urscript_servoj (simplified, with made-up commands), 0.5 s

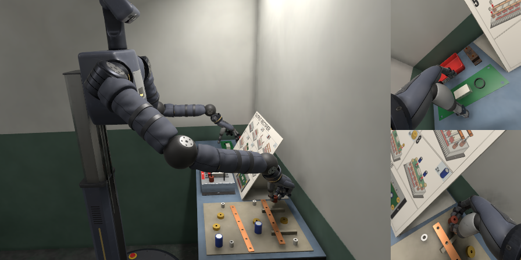R joints 51 30 -68 58 78 -37 -13, 639 -165 895, -8 13 -99, 85 53 0, 14, tips 15 31 124, 23 61 125, 7 61 125, -9 40 61, -20 39 55. L joints 2 39 -2 88 38 -52 2, 516 433 897, 0 0 -100, -100 -3 0, 94, tips 15 8 124, 24 -101 125, 6 -101 125, -10 -40 66, -22 -39 60. Torso joints 867. Base. Camera 369 -1039 1475, -3 95 -32, 100 2 -4
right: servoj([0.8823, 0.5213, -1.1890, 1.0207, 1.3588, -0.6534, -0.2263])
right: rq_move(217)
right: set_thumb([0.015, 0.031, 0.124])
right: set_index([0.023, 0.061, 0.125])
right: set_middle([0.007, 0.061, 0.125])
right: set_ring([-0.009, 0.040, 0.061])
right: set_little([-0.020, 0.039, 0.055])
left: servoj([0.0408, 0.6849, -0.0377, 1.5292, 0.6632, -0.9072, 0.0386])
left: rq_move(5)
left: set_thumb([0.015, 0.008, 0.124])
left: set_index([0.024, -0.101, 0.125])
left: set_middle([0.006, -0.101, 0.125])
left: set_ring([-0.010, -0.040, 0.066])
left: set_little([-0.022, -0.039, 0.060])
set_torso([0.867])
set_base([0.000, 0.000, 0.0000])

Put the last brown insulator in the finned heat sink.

right: servoj([0.8770, 0.7991, -1.1829, 1.5924, 1.1244, -0.7836, 0.2163])
right: rq_move(254)
right: set_thumb([0.016, 0.045, 0.120])
right: set_index([0.022, 0.055, 0.123])
right: set_middle([0.006, 0.053, 0.122])
right: set_ring([-0.010, 0.041, 0.058])
right: set_little([-0.021, 0.040, 0.052])
left: servoj([0.0381, 0.6863, -0.0360, 1.5333, 0.6632, -0.9086, 0.0403])
left: set_middle([0.006, -0.102, 0.125])
left: set_ring([-0.010, -0.040, 0.065])
left: set_little([-0.021, -0.039, 0.059])
set_base([0.000, 0.000, -0.0006])
